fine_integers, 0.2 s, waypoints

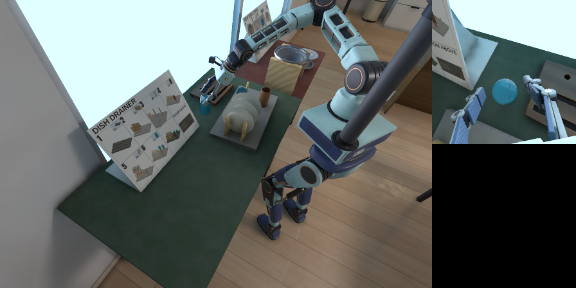R 489 391 100, 20 53 -83, 94 -33 1, 84. Base. Camera -308 780 796, 55 -33 -77, -46 -89 4
48892,39059,10027,-22201,-15771,-6976,8382,0,0,0

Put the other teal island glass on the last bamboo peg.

48853,39045,7965,-22188,-15774,-6991,8382,1,-3,0
